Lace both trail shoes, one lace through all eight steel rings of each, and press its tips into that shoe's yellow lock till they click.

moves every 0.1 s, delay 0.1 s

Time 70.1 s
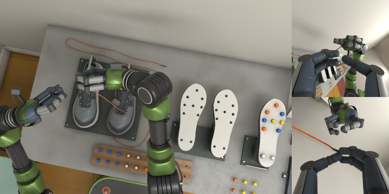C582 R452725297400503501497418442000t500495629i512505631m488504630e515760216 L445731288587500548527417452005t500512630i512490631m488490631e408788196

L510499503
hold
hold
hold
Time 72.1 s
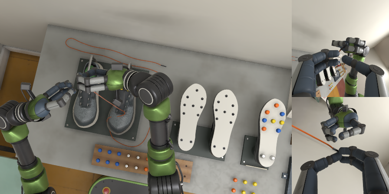C582 R452725296400503501497418442000t500495629i512505631m488504630e515760216 L449731290587500549527417452005t500512630i512490631m488490631e409788197

hold
hold
hold
hold
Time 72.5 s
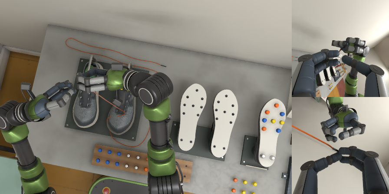C582 R452725296400503501497418442000t500495629i512505631m488504630e515760216 L449731290587500549527417452005t500512630i512490631m488490631e409788197

hold
hold
hold
hold
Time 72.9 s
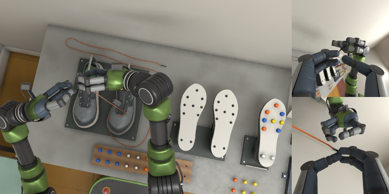C582 R452725296400503501497418442000t500495629i512505631m488504630e515760216 L449731290587500549527417452005t500512630i512490631m488490631e409788197

hold
hold
hold
hold
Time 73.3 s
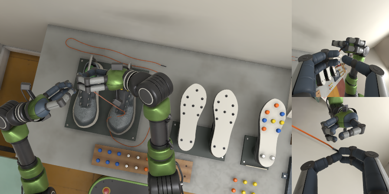C582 R452725296400503501497418442000t500495629i512505631m488504630e515760216 L449731290587500549527417452005t500512630i512490631m488490631e409788197

hold
hold
hold
hold
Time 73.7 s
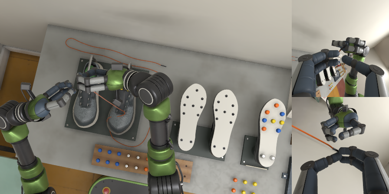C582 R452725296400503501497418442000t500495629i512505631m488504630e515760216 L449731290587500549527417452005t500512630i512490631m488490631e409788197

hold
hold
hold
hold
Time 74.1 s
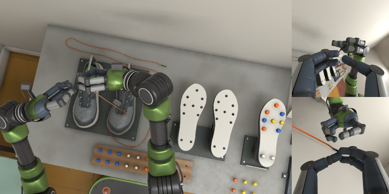C582 R452725296400503501497418442000t500495629i512505631m488504630e515760216 L449731290587500549527417452005t500512630i512490631m488490631e409788197

hold
hold
hold
hold
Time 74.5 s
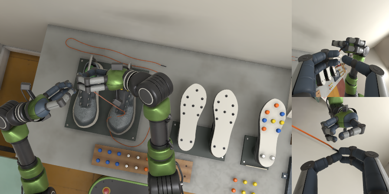C582 R452725296400503501497418442000t500495629i512505631m488504630e515760216 L449731290587500549527417452005t500512630i512490631m488490631e409788197

hold
hold
hold
hold
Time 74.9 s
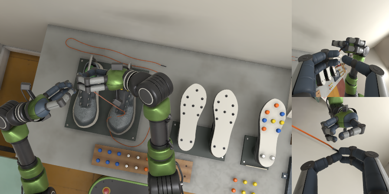C582 R452725296400503501497418442000t500495629i512505631m488504630e515760216 L449731290587500549527417452005t500512630i512490631m488490631e409788197

hold
hold
hold
hold
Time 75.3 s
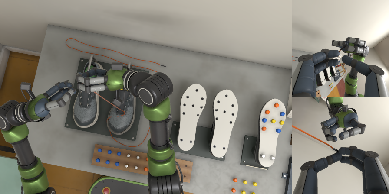C582 R452725296400503501497418442000t500495629i512505631m488504630e515760216 L449731290587500549527417452005t500512630i512490631m488490631e409788197

hold
L502500499500501500500
L503500501501507497500
L505500503502514494500
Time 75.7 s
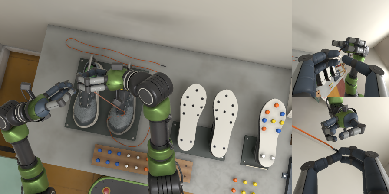C582 R452725296400503501497418442000t500495629i512505631m488504630e515760216 L449731290588500548526417451005t500512630i512490631m488490631e409788198

L506500505503519491500
L507500506503520491500
L508500506503520490500
L509499505503519491500
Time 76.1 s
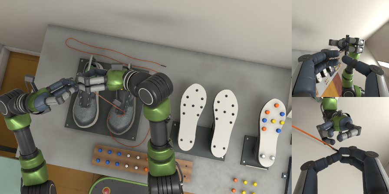C582 R452725296400503501497418442000t500495629i512505631m488504630e515760216 L451731292595489529507417445005t500512630i512490631m488490631e409784207

L512498504503515493500
L514497502502510496500
L512497500
hold
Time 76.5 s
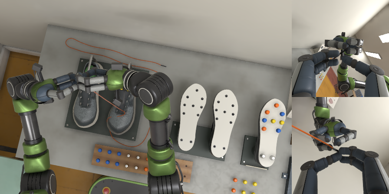C582 R452725296400503501497418442000t500495629i512505631m488504630e515760216 L454731293597481512491418443005t500512630i512490631m488490631e410780214

hold
R500499498 Lt500496500i500505500m500505500
Lt500495500
Lt500495500i500505500m500505500
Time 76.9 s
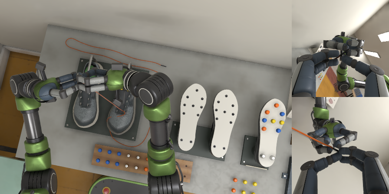C582 R452725296400503501497418442000t500495629i512505631m488504630e515760216 L455731293597481511490418443002t500510630i512491631m488491631e410780214

Lt500495500i500506500m500506500
Lt500495500i500506500m500505500
Lt500499499i500501499m500501499
Lt500496498i500503498m500503498
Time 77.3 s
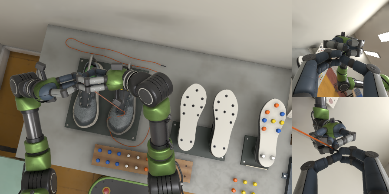C582 R452725296400503501497418442000t500495628i512505631m488504630e515760216 L455731293597481511491418443000t500506630i512496632m488496632e410780214

Lt500495497i500504497m500504498
Lt500496499i500504498m500503499
hold
Lt500498499
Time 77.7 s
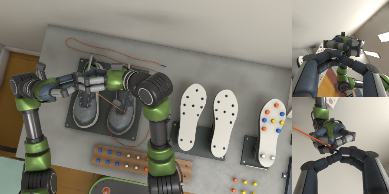C582 R452725296400503501497418442000t500495628i512505631m488504630e515760216 L455731293597481511491418443000t500504629i512495632m488497631e410780214

hold
hold
hold
hold
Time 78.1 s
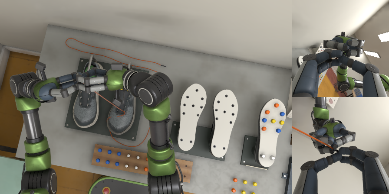C582 R452725296400503501497418442000t500495628i512505631m488504630e515760216 L455731293597481511491418443000t500504629i512495632m488497631e410780214

hold
hold
hold
hold
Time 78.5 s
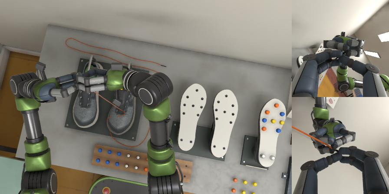C582 R452725296400503501497418442000t500495628i512505631m488504630e515760216 L455731293597481511491418443000t500504629i512495632m488497631e410780214

hold
hold
hold
hold
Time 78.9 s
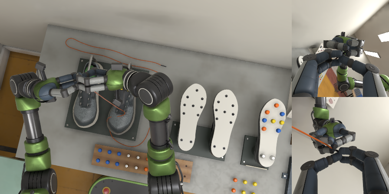C582 R452725296400503501497418442000t500495628i512505631m488504630e515760216 L455731293597481511491418443000t500504629i512495632m488497631e410780214

hold
hold
hold
hold
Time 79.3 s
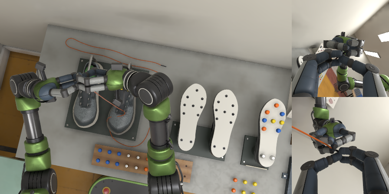C582 R452725296400503501497418442000t500495629i512505631m488504630e515760216 L455731293597481511491418443000t500504629i512495632m488497631e410780214

hold
hold
hold
hold
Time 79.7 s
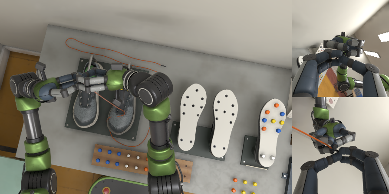C582 R452725296400503501497418442000t500495629i512505631m488504630e515760216 L455731293597481511491418443000t500504629i512495632m488497631e410780214

hold
hold
hold
hold
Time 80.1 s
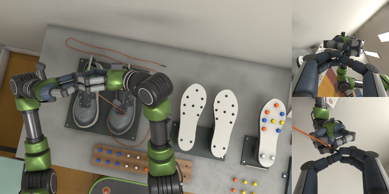C582 R452725296400503501497418442000t500495629i512505631m488504630e515760216 L455731293597481511491418443000t500504629i512495632m488497631e410780214

hold
hold
hold
hold
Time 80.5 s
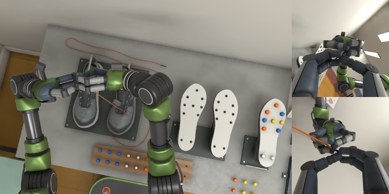C582 R452725296400503501497418442000t500495629i512505631m488504630e515760216 L455731293597481511491418443000t500504629i512495632m488497631e410780214

hold
hold
hold
hold
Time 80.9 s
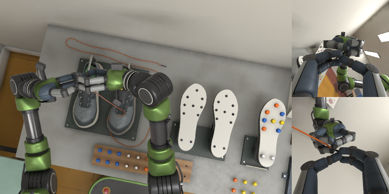C582 R452725296400503501497418442000t500495629i512505631m488504630e515760216 L455731293597481511491418443000t500504629i512495632m488497631e410780214

hold
hold
hold
hold
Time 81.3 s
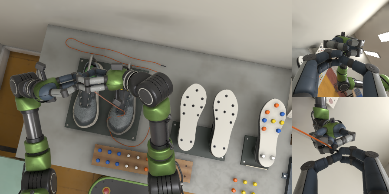C582 R452725296400503501497418442000t500495629i512505631m488504630e515760216 L455731293597481511491418443000t500504629i512495632m488497631e410780214

hold
hold
hold
hold
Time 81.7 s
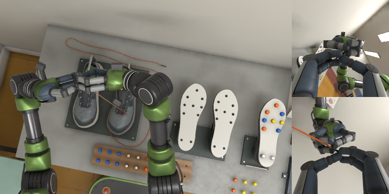C582 R452725296400503501497418442000t500495629i512505631m488504630e515760216 L455731293597481511491418443000t500504629i512495632m488497631e410780214

hold
hold
hold
hold
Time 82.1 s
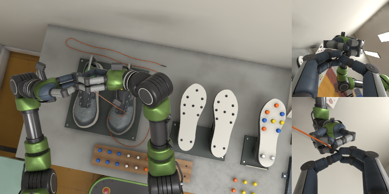C582 R452725296400503501497418442000t500495629i512505631m488504630e515760216 L455731293597481511491418443000t500504629i512495632m488497631e410780214

hold
hold
hold
hold
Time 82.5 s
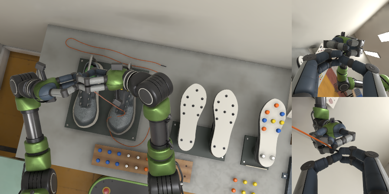C582 R452725296400503501497418442000t500495629i512505631m488504630e515760216 L455731293597481511491418443000t500504629i512495632m488497631e410780214

hold
hold
hold
hold
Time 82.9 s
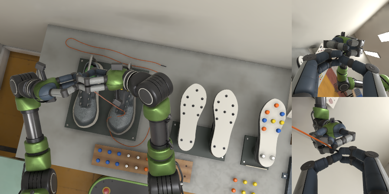C582 R452725296400503501497418442000t500495629i512505631m488504630e515760216 L455731293597481511491418443000t500504629i512495632m488497631e410780214

hold
hold
hold
hold
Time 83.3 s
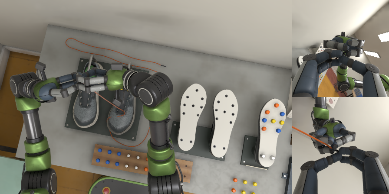C582 R452725296400503501497418442000t500495629i512505631m488504630e515760216 L455731293597481511491418443000t500504629i512495632m488497631e410780214

hold
hold
hold
hold
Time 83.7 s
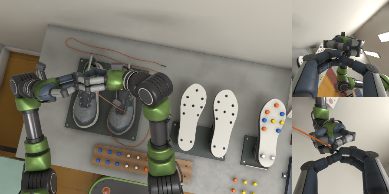C582 R452725296400503501497418442000t500495629i512505631m488504630e515760216 L455731293597481511491418443000t500504629i512495632m488497631e410780214

hold
hold
hold
hold
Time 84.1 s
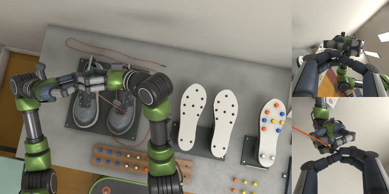C582 R452725296400503501497418442000t500495629i512505631m488504630e515760216 L455731293597481511491418443000t500504629i512495632m488497631e410780214

hold
hold
hold
hold
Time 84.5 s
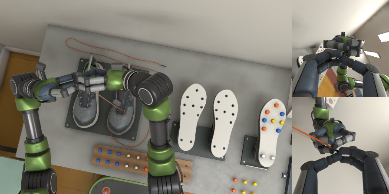C582 R452725296400503501497418442000t500495629i512505631m488504630e515760216 L455731293597481511491418443000t500504629i512495632m488497631e410780214

hold
hold
hold
hold
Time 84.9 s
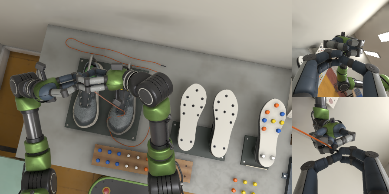C582 R452725296400503501497418442000t500495629i512505631m488504630e515760216 L455731293597481511491418443000t500504629i512495632m488497631e410780214

hold
Rt500499500i500499499m500500499
Rt500497501i500502499m500503500
Rt500495501i500504499m500505500
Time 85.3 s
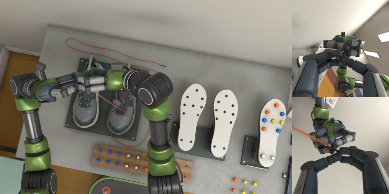C582 R452725296400503501497418442000t500495628i512505631m488504630e515760216 L455731293597481511491418443000t500504629i512495632m488497631e410780214

Rt500495501
Rt500495501i500504500
Rt500496501i500502501
hold
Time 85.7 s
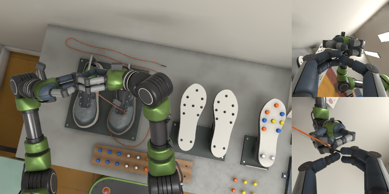C582 R452725296400503501497418442002t500490629i512509630m488509630e515760216 L455731293597481511491418443000t500504629i512495632m488497631e410780214

R502500498 L501499499
R509500498t500498501 L496502501501499501500
R519500498500501500500 L491506503501498504500
R531504497501504498500t500499500 L493514512502495511500
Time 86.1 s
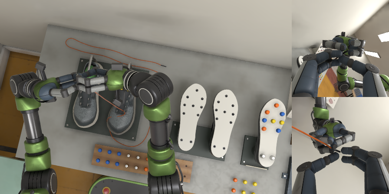C582 R453725296400503501497418442004t500488630i512510631m488509630e516760216 L455731294598481512491419443000t500504629i512495632m488497631e410780214

R539511496502507496500t500501499 L501522521504492519500
R545521495504512493500 L507532524506488525500
R549531494504516491500 L508541521507486529500
R546541493503517489500t500501500 L506549512508486532500
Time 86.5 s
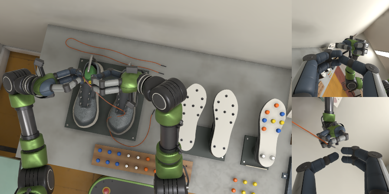C582 R466730296401508511487420441004t500488629i512510631m488509630e522767210 L454740301598502521515422439000t500504629i512495632m488497631e408778217

R541550491501516487500 L504554505509486533500
R533557490498513486500 L503557500509487533500
R526561490495511486500 L502560498508489534500
R521563490493510486500 L502562498506491535500
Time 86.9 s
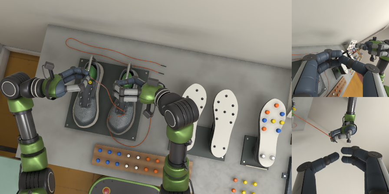C582 R480748294407522529465425445003t500489629i512510631m488509630e524776199 L456760304586535538552441438000t500504629i512495632m488497631e409781212

R520564490492510486500 L502564498505492535500
R519565490492510486500 L502566497504495536500
R519565490492510486500 L503565495503497536500
R519564489492510485500 L502565491502499537500
